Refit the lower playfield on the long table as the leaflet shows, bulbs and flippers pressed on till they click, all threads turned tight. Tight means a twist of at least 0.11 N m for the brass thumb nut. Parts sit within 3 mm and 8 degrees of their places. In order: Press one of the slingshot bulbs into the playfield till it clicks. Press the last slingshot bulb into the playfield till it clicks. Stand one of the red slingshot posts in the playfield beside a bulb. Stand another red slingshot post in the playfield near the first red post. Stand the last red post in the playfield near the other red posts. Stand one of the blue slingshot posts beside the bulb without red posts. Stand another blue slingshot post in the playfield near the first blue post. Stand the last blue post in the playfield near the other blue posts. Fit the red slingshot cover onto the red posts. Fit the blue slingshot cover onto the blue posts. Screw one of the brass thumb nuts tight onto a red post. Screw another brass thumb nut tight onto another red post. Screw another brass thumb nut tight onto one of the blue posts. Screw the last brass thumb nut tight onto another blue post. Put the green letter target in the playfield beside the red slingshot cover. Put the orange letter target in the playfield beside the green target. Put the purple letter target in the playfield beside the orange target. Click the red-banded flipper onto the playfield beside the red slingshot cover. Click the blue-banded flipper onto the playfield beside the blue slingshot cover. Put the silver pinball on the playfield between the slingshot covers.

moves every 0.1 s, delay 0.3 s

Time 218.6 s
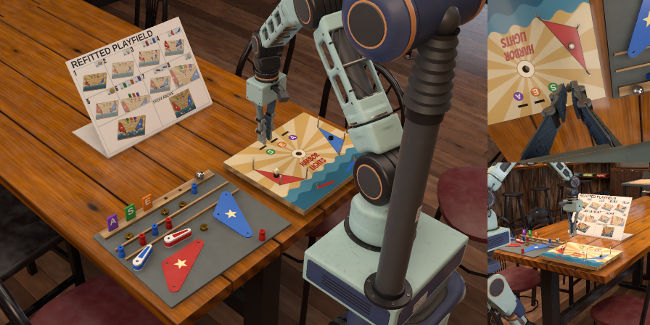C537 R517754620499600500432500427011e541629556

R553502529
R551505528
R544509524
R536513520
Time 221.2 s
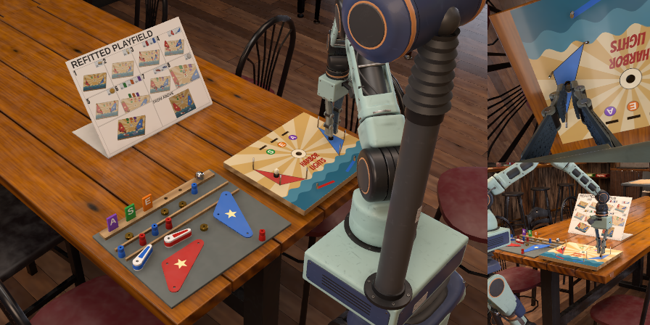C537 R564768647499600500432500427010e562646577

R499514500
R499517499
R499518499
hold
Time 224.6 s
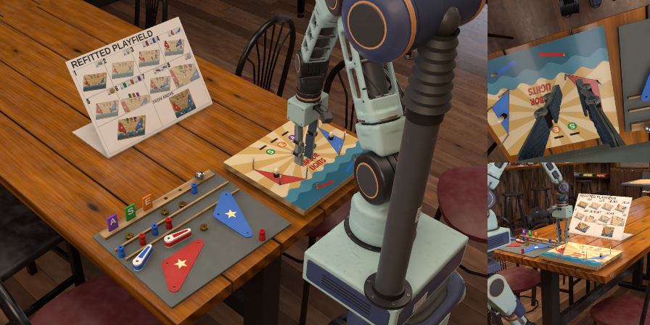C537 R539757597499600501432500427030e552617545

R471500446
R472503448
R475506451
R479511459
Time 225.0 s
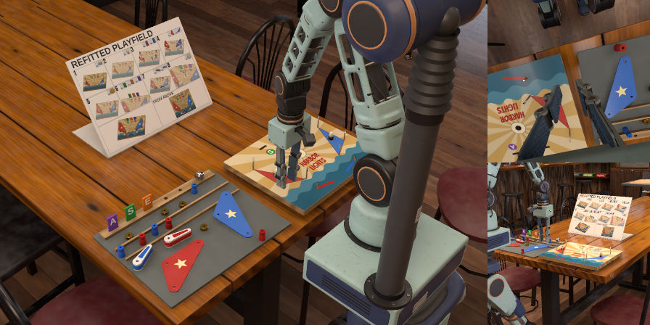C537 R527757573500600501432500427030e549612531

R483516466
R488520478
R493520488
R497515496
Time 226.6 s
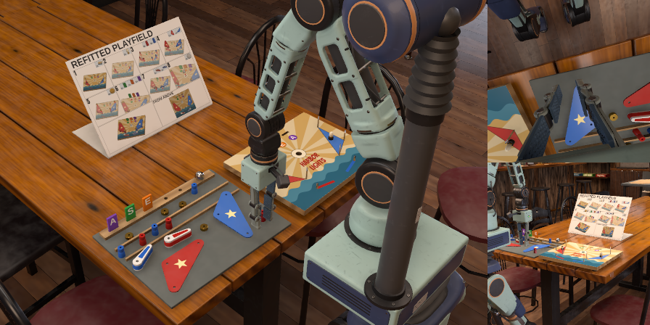C537 R513766550499600500432499427030e538615526

R500508505
R500504501
hold
R500500500
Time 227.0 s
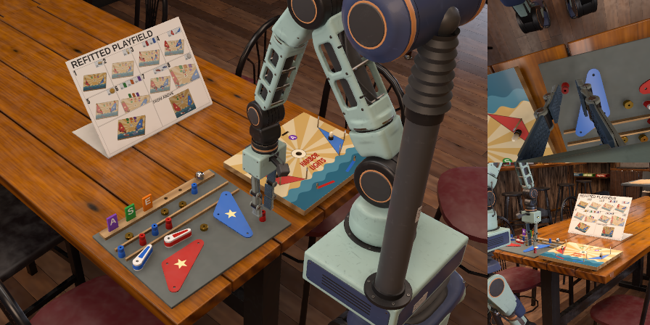C537 R513768560500600499432499427030e536618533

hold
R500500501
R500503504500499500500
R500506507
R500510507
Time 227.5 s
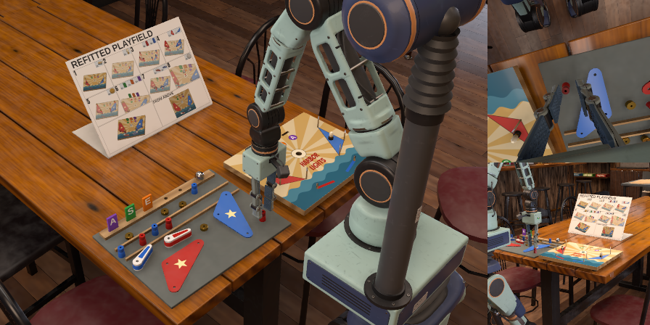C537 R513769561499600500432499427030e535618533

R500513504
R500511502
R500507501
R500503500
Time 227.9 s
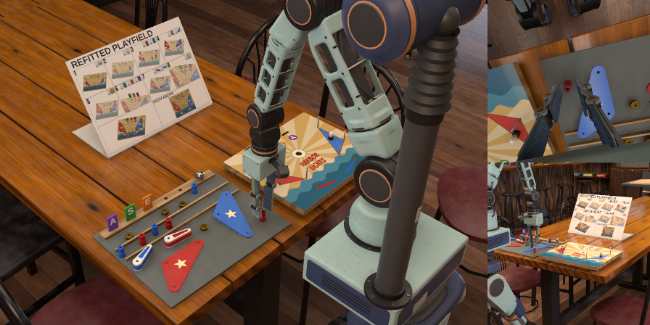C537 R513771563500600499432499426030e534620536

hold
hold
R500500500500500500470
hold
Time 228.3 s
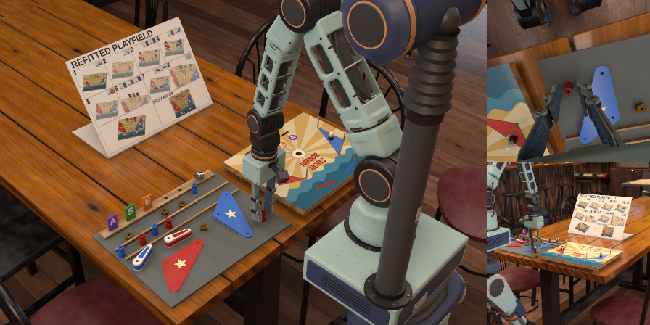C537 R513775564499600500432499427030e532623539

hold
hold
hold
hold
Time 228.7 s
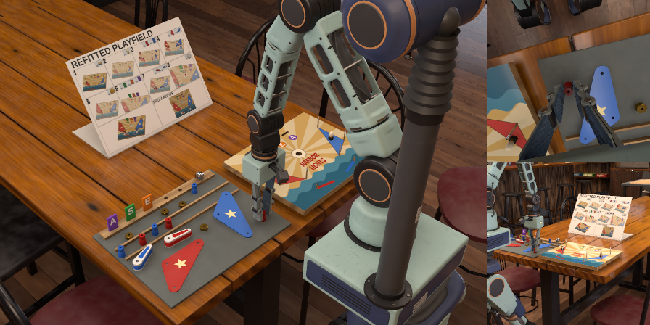C537 R513775564499600500432499427014e532623539

hold
hold
R500493500
R500485500
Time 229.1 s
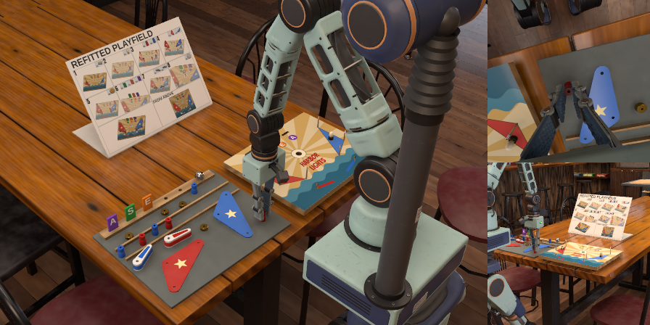C537 R513775564499600500432499427013e532623539

R500472501
R499462504
R498460516
R496465531
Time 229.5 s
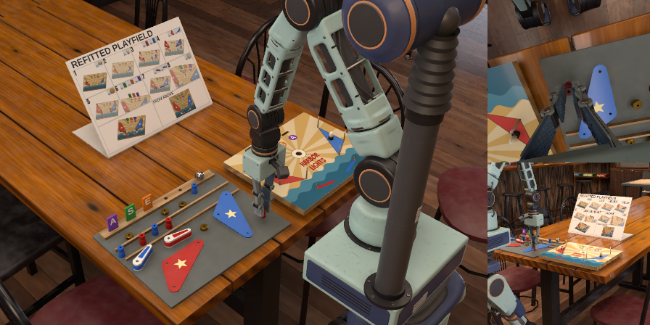C537 R513770563499600500432499426013e534621537

R495476546
R494488555
R493497556
R493500554
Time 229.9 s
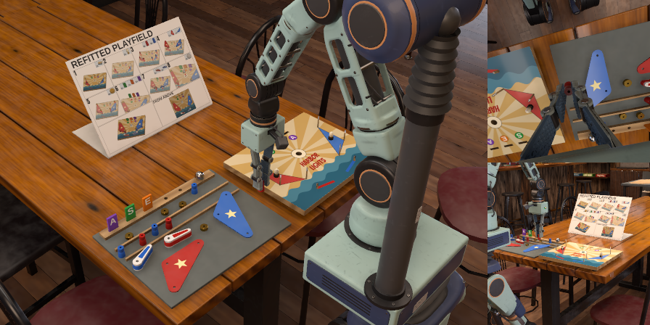C537 R511754573499600500432499426013e542614530

R494502547
R495504540502500500500
R496506530
R497506522
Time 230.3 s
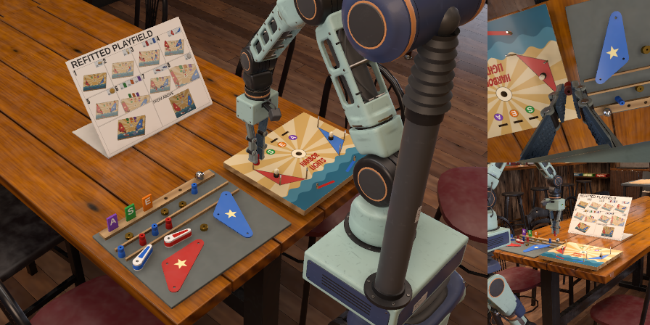C537 R508752597500600499432499426013e539620541

R498507513
R499506506
hold
R500501500
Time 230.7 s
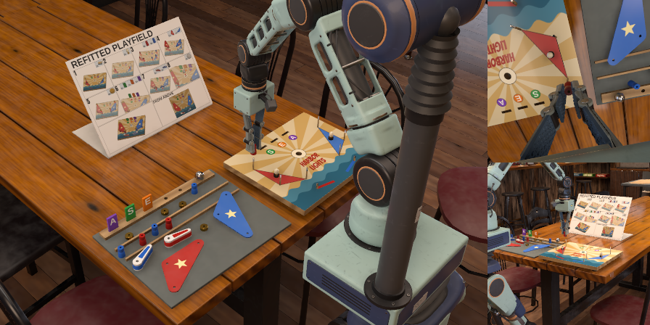C537 R506755609500600500432500426013e537627549

hold
hold
R501502498
R502504497
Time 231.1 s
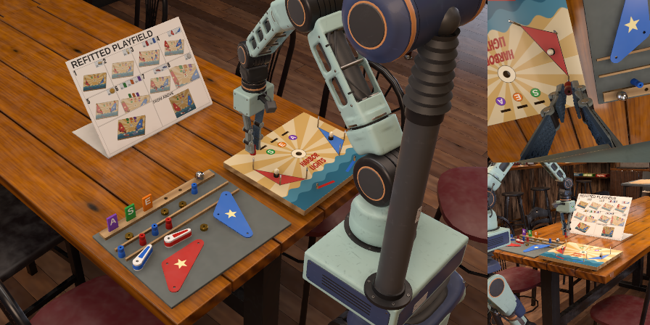C537 R506756610500600500432500426013e536628551

R501505498
R500506500
R500508501
R500508500
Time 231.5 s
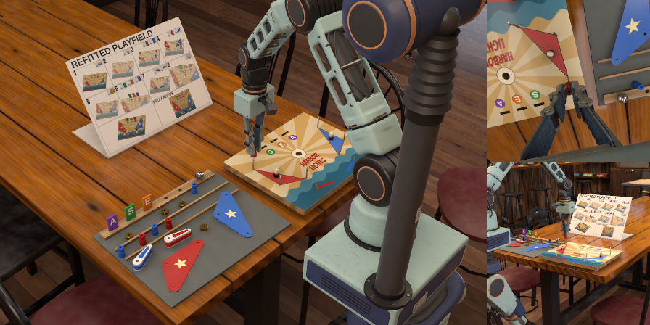C537 R507757609500600500432500426013e536628551

R500508500
R500508500
R500508500
R500507500
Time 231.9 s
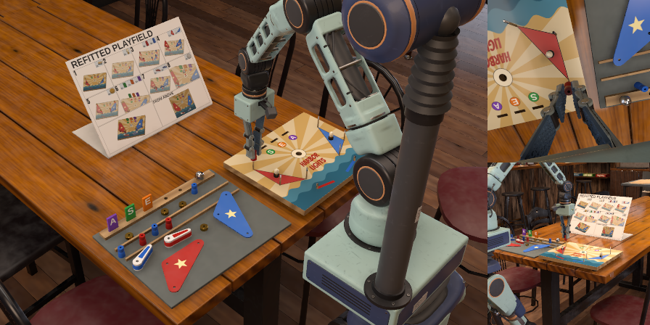C537 R507761609500600500432500426013e535630552

hold
hold
R499503500
R499500500
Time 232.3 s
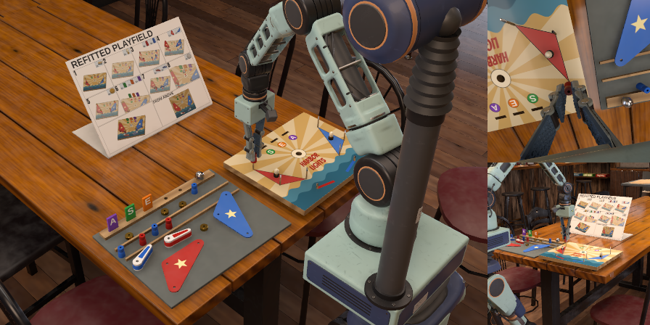C537 R507762609499600501432500426013e535631553

hold
R499501500
R500504500
R500505500
R500503500
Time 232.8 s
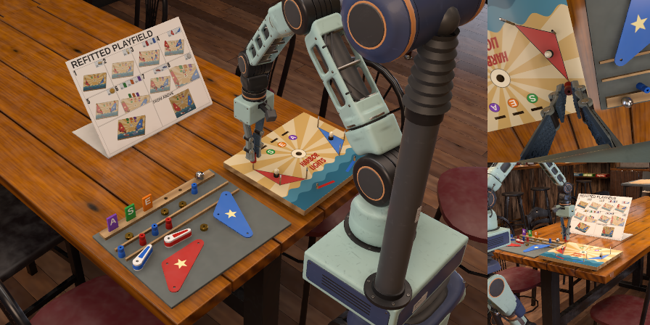C537 R507762609500600500432500426013e535631553

hold
hold
R500504500
R500508500
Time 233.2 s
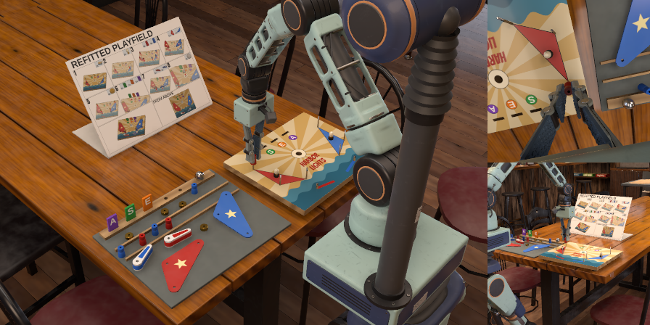C537 R507764609500600500432500426013e534632554

R500511500
R500510500
R500508500
R500505500
